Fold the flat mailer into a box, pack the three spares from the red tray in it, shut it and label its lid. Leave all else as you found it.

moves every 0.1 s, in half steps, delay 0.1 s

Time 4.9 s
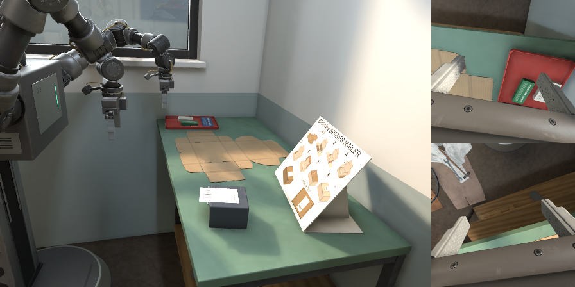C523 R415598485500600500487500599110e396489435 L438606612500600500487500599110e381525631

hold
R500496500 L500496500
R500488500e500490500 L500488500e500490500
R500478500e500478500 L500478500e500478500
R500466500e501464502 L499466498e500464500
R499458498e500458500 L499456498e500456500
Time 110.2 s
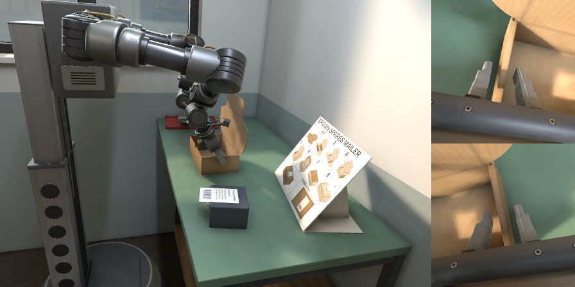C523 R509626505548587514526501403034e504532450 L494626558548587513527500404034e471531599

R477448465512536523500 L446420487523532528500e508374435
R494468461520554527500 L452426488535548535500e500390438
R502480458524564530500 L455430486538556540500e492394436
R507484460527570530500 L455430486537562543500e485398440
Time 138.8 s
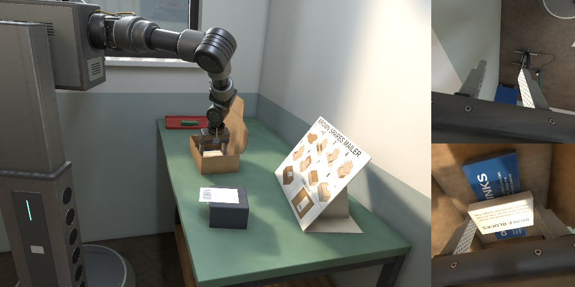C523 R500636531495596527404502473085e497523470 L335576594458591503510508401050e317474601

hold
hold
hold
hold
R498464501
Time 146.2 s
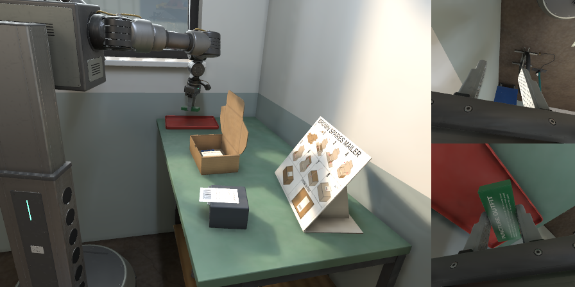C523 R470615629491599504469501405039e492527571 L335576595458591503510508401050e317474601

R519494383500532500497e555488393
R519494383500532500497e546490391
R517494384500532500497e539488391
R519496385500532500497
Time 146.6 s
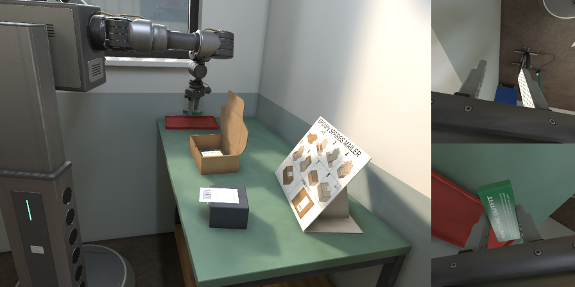C523 R474613605493600507448502415039e504525549 L335576595458591503510508401050e317474601

R521498382500532500497
R526496383502532499497
R529498386502532499497
R532500388502532499497
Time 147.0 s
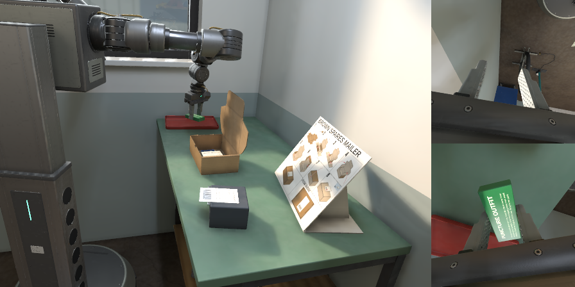C523 R479612582495599509430503429039e509523526 L335576595458591503510508401050e316474601

R535502389503532501497
R537502388501532502497
R537502388501532502497
R538502390503530501497
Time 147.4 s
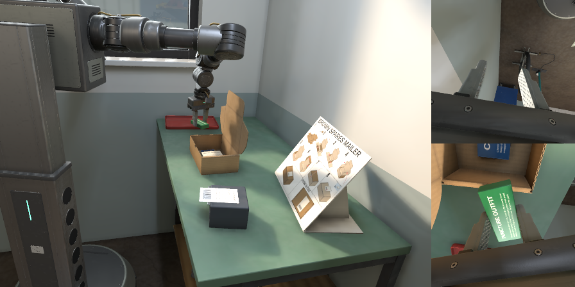C523 R487613557498599512414504449039e507516494 L335576595458591503510508401050e316474601

R537504392503530501497e459470379
R536504398503530501497e454478389
R530502411503526501497e454482403
R521500436503518501500e464488433
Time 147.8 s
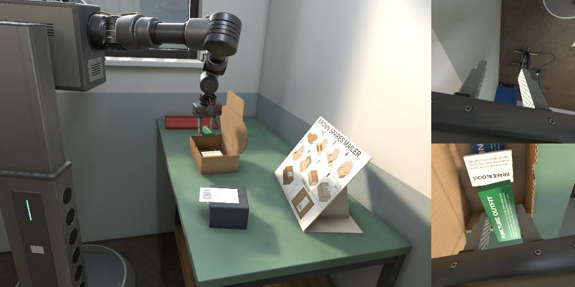C523 R493613538500599514406505466039e500512477 L335576594458591503510508401050e317474601

R508500468500508500497
R503500493500502500497
R501500502499500498497
R501500502500500500497
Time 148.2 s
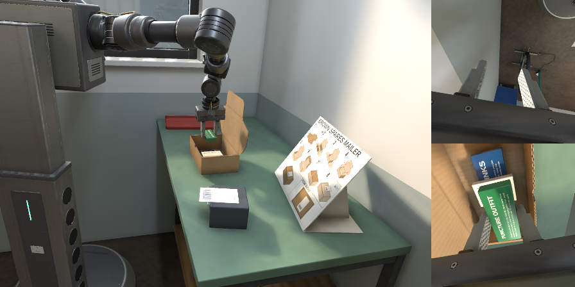C523 R496613530501599515404505473039e496510468 L335576594458591503510508401050e317474601

R500504500500500500497
R506524501500500500497
R510546505500500500497
R514560507
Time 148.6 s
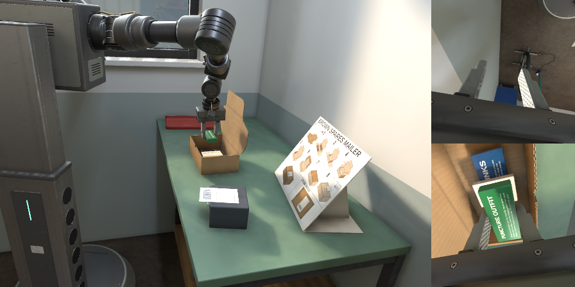C523 R497617530501599515404505473039e497512470 L335576594458591503510508401050e317474601

R513562506e514534522
R508552502e512530518
R502542499499500498497
R499530498
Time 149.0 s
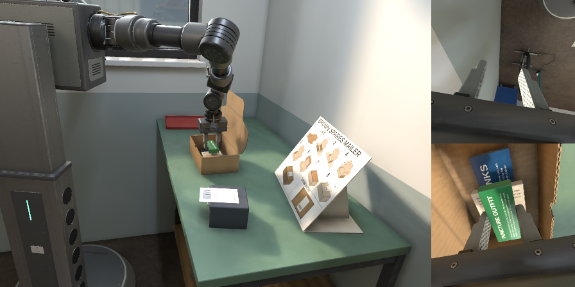C523 R499627531501599515404505473039e499517474 L336576595458591503510508401050e317474601

R497520499
R498510501
R500504500500500500511
R500500500
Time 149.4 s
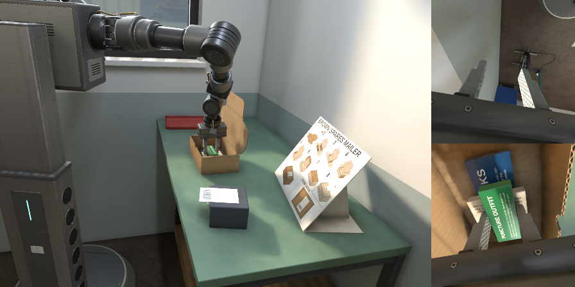C523 R499632531501599514404505473039e501519477 L335576595458591503510508401050e317474601

hold
hold
hold
hold
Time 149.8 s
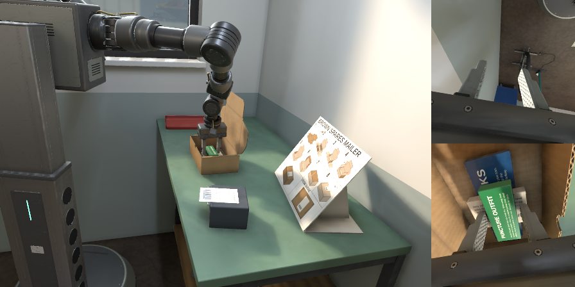C523 R499632531501599514404505473050e501519477 L335576594458591503510508401050e317474601

R494464499
R487428502
R476414522
R466426551
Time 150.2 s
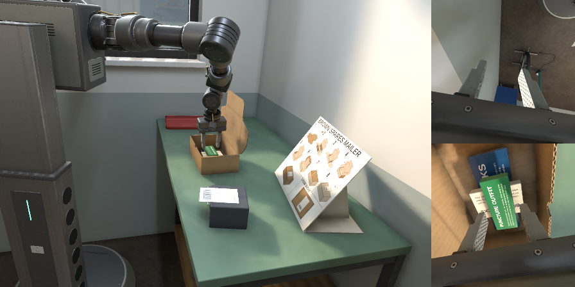C523 R497621532501599514404505473050e499514473 L335576594458591503510508401050e317474601

R460450581e525504553
R456470600
R454482609
R451484608
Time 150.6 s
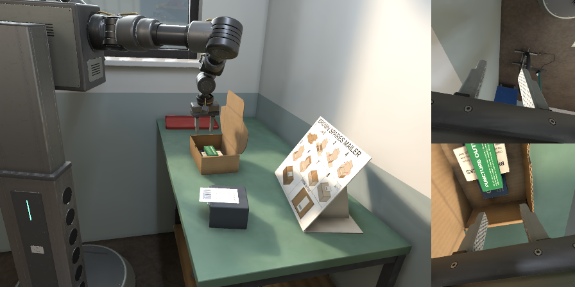C523 R489614548501599514404505473050e503515483 L335576594458591503510508401050e317474601

R450482606
R452482603
R457484592
R465488575
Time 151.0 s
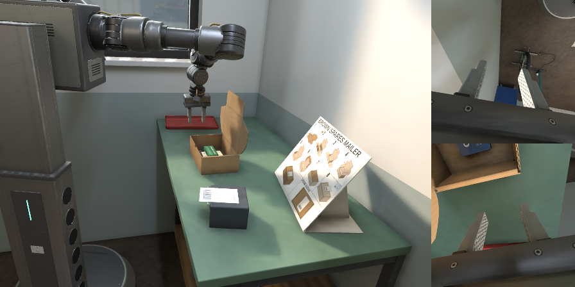C523 R480611568501599514404505473050e509519508 L335576594458591503510508401050e317474601

R479492545
hold
hold
hold
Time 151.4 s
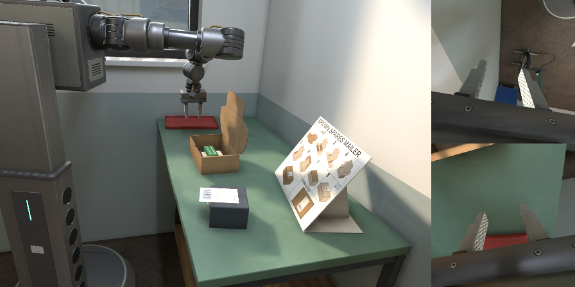C523 R476609577501599514404505473050e509522521 L335576595458591503510508401050e317474601

hold
hold
B499500496
B498500489
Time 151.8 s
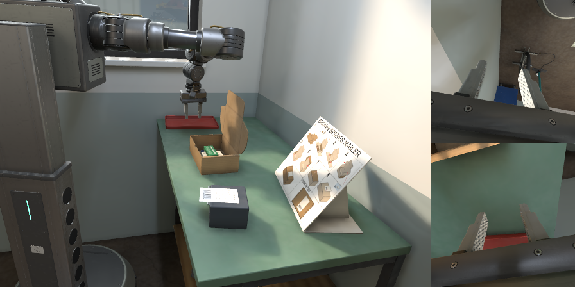C523 R476609576501599514404505473050e509521520 L335576595458591503510508401050e317474601

B497500480
B496500472
R502500496 B494500464
B493500457
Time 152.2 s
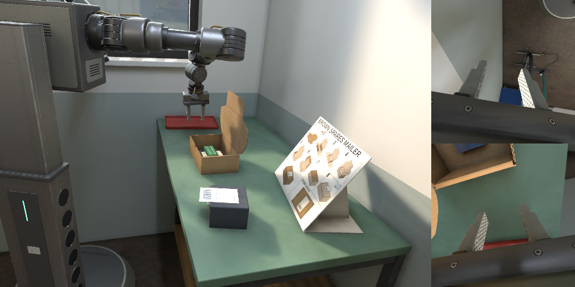C523 R481609566502599514402505480050e510522511 L341576594458591506503508400050e322474602

L502500499 B492500450
B491500443
B490501439
R501500497 B489501433
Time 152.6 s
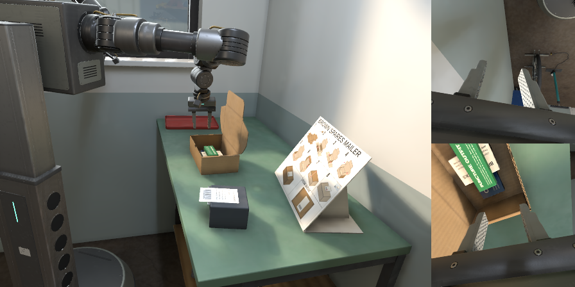C523 R490609537505599513400505498050e508521474 L358576589460591513485508401050e341474600

B488501429
B487501424
R499498498 L499498498 B487501422
B487501420
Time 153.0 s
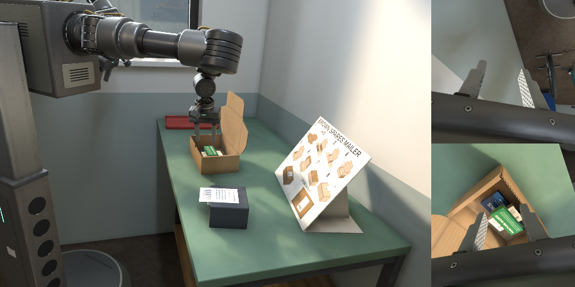C523 R493610504507599512402505517050e500521444 L374576581463591521466508406050e357474596

B486501419
B486501417
R497498499 B486501418
B486501417
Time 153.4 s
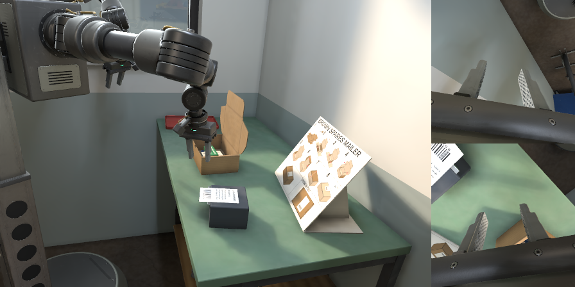C523 R488609462510599510409505541050e480521403 L391576567469591529444508417050e378474586

R497498499502502499500 B487501419
B488501422
R498500501500500500500 B488501425
B488501430
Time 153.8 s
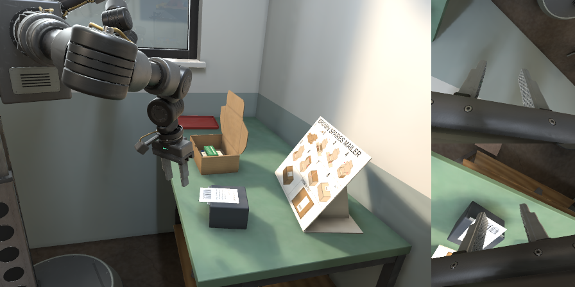C523 R473609424513599508422505562050e451521368 L404576549477591536426508433050e397474570

B489501435
B490501442
B491501446
R502500503 B492501454
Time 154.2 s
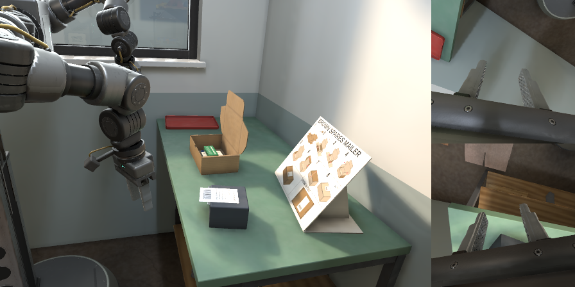C523 R455609397514599505435505576050e421521346 L411576533485591540415508448050e408474554

B494501461
B495500468
B496500476
B497500483
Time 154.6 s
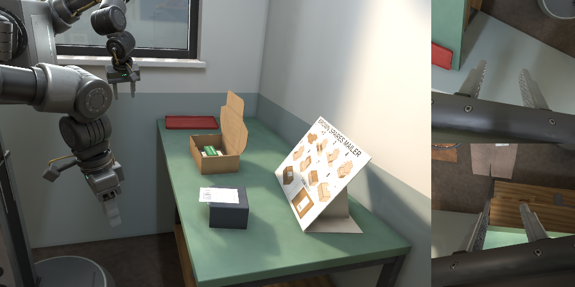C523 R442610384514599504444505583050e401521335 L414576523489591541409508458050e414474544

R501498504 L498500504 B499500491
B504500497
B516500500
B531500500
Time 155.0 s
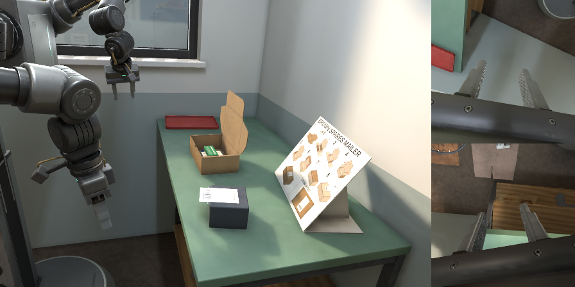C523 R440609382515599503446505584050e397521333 L415575521490591541409508460050e416474541

B545500499
B554500498
R510504501 B556500498
B554500499
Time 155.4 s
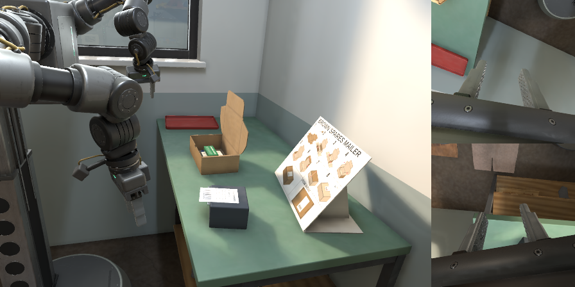C523 R461609387514599503446505584050e414521338 L435576527490591541409508460050e433474546

B547500499
B535500499
B520500499
hold
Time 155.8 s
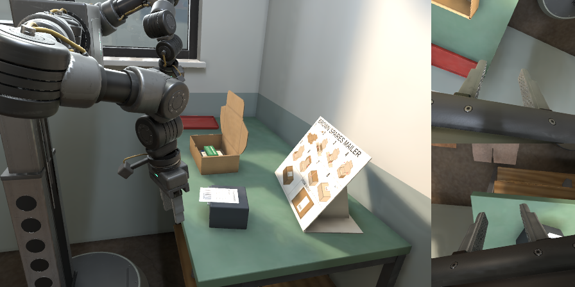C523 R479610391514599503446505584050e433521342 L454576531490591541408507461050e452474551

hold
hold
hold
hold
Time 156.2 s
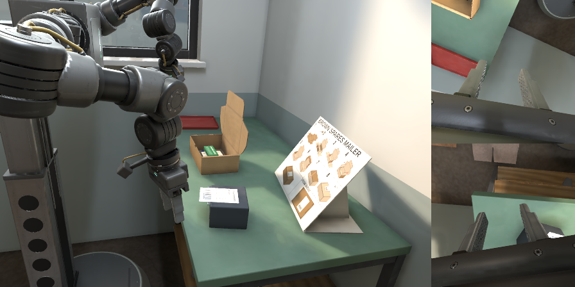C523 R477609391515599503446505584050e434521343 L452575531491591541408508461050e454474551

hold
hold
hold
hold
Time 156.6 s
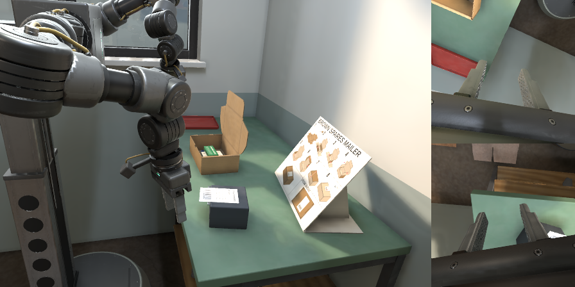C523 R479609391514599503446505584050e435521343 L454576531490591541408508461050e454474551

hold
hold
R520494535507488503497 L521506522486502497512
R537486571515474505500 L542512542471504492500
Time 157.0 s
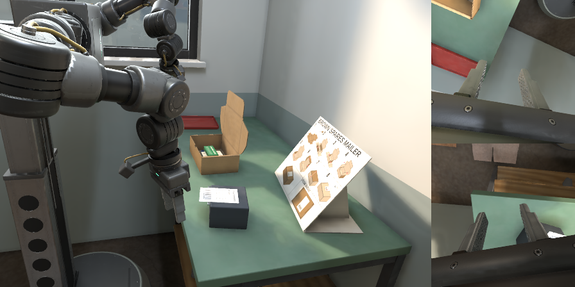C523 R479609393514599505444503583050e436522343 L454576532491592539408508461050e454474554

R552478598520464506497 L554516558461504492500
R555476610523462506500 L557516563460504490500
R556476609527460504497 L555514559460504490500
R553478604527462501500 L554514553462504489500
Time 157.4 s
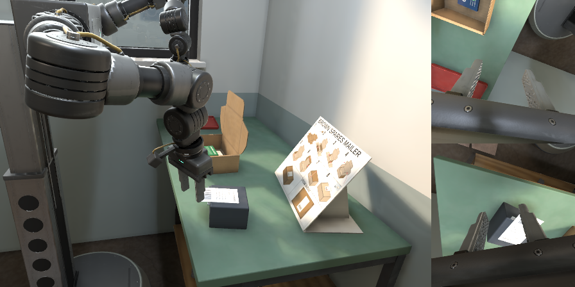C523 R489605411507598521427491568047e446523348 L464579542497599517408504462062e453476576

R554478601528462499500 L554510551462504489500
R554476601528462499500 L554510551462504489500
R556476604528464496500e563504550 L555512555462506489500e446544616
R555476607528464496500 L554512558462506489500
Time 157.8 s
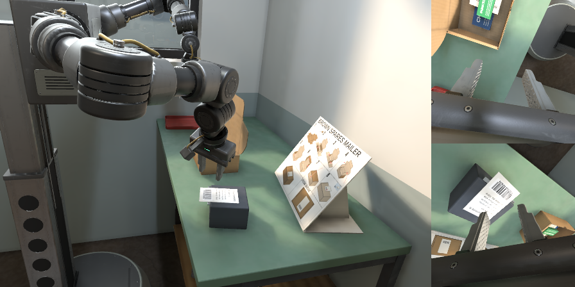C523 R499601431499592540412480543044e460525357 L475581552504599490407500464062e446483604

R554476605529466493500 L555508555462504489500
R554474601531466492500 L554508553462504489500
R554474601532468491500 L555508552461504487500
R555474603533468488500 L558506553462504486500
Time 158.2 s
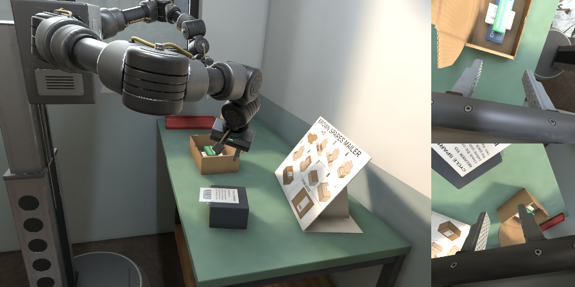C523 R511596452491582557404478516044e472527368 L486583564510593464405498468062e435494624

R554476601532470487500 L563504550462504486500
R556474602530472488500 L566502543462504486500
R555476603528476489500 L570500538462504486500
R553478604530478488500e548508588 L575502535464502488500
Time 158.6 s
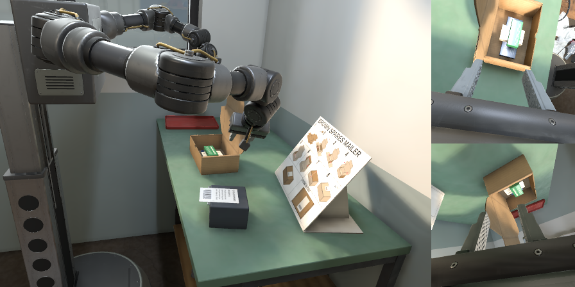C523 R523590476482567572402486489044e486530387 L501584574517577438404499472062e429508633

R545484602532478484500 L578512535469502489500
R537492600534476483500 L578524533477502491500
R516512587524484489500 L572534530
R501524571 L561538525
